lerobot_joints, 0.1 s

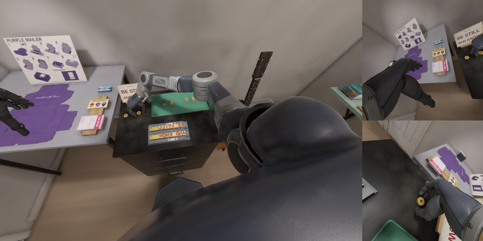R joints 13 73 -94 38 119 -56 -70, 614 -37 840, 0 0 -100, 17 99 0, 35, tips 15 21 124, 24 72 125, 6 72 125, -10 40 66, -21 39 59. L joints 55 84 -54 102 66 -97 35, 511 264 1141, 0 0 -100, -100 0 0, 96, tips 15 12 123, 21 -106 124, 4 -106 125, -13 -107 122, -28 -104 102. Torso joints 595. Base. Head -31 57. Camera 95 -35 1443, 47 -28 -84, -51 -86 0
{"right_j1.pos": 13.5, "right_j2.pos": 72.8, "right_j3.pos": -94.0, "right_j4.pos": 37.6, "right_j5.pos": 118.7, "right_j6.pos": -56.0, "right_j7.pos": -70.3, "right_grip.pos": 37, "right_thumb_x.pos": 15.2, "right_thumb_y.pos": 21.4, "right_thumb_z.pos": 124.1, "right_index_x.pos": 24.0, "right_index_y.pos": 71.5, "right_index_z.pos": 125.3, "right_middle_x.pos": 6.4, "right_middle_y.pos": 71.7, "right_middle_z.pos": 125.3, "right_ring_x.pos": -9.7, "right_ring_y.pos": 40.0, "right_ring_z.pos": 65.6, "right_little_x.pos": -21.5, "right_little_y.pos": 39.2, "right_little_z.pos": 59.2, "left_j1.pos": 55.3, "left_j2.pos": 84.1, "left_j3.pos": -54.2, "left_j4.pos": 101.6, "left_j5.pos": 65.8, "left_j6.pos": -97.2, "left_j7.pos": 35.0, "left_grip.pos": 100, "left_thumb_x.pos": 15.1, "left_thumb_y.pos": 12.0, "left_thumb_z.pos": 123.1, "left_index_x.pos": 21.1, "left_index_y.pos": -105.7, "left_index_z.pos": 124.2, "left_middle_x.pos": 4.0, "left_middle_y.pos": -106.2, "left_middle_z.pos": 125.3, "left_ring_x.pos": -12.5, "left_ring_y.pos": -106.9, "left_ring_z.pos": 121.5, "left_little_x.pos": -28.1, "left_little_y.pos": -104.4, "left_little_z.pos": 102.2, "t1.pos": 595.4, "forward.pos": 0.0, "left.pos": 0.0, "turn_left.pos": 0.0, "pan.pos": -30.6, "tilt.pos": 57.1}

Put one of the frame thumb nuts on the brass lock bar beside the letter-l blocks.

{"right_j1.pos": 13.4, "right_j2.pos": 72.6, "right_j3.pos": -93.9, "right_j4.pos": 37.4, "right_j5.pos": 118.6, "right_j6.pos": -55.9, "right_j7.pos": -70.6, "right_grip.pos": 36, "right_thumb_x.pos": 14.5, "right_thumb_y.pos": 21.1, "right_thumb_z.pos": 124.2, "right_index_x.pos": 24.0, "right_index_y.pos": 71.7, "right_index_z.pos": 125.3, "right_middle_x.pos": 6.4, "right_middle_y.pos": 71.8, "right_middle_z.pos": 125.4, "right_ring_x.pos": -9.7, "right_ring_y.pos": 40.0, "right_ring_z.pos": 65.8, "right_little_x.pos": -20.9, "right_little_y.pos": 39.0, "right_little_z.pos": 58.4, "left_j1.pos": 55.3, "left_j2.pos": 84.1, "left_j3.pos": -54.2, "left_j4.pos": 101.6, "left_j5.pos": 65.8, "left_j6.pos": -97.2, "left_j7.pos": 35.0, "left_grip.pos": 100, "left_thumb_x.pos": 15.1, "left_thumb_y.pos": 12.0, "left_thumb_z.pos": 123.1, "left_index_x.pos": 21.1, "left_index_y.pos": -105.7, "left_index_z.pos": 124.2, "left_middle_x.pos": 4.0, "left_middle_y.pos": -106.2, "left_middle_z.pos": 125.3, "left_ring_x.pos": -12.5, "left_ring_y.pos": -106.9, "left_ring_z.pos": 121.5, "left_little_x.pos": -28.1, "left_little_y.pos": -104.4, "left_little_z.pos": 102.2, "t1.pos": 595.4, "forward.pos": 0.0, "left.pos": 0.2, "turn_left.pos": 0.0, "pan.pos": -30.6, "tilt.pos": 57.1}
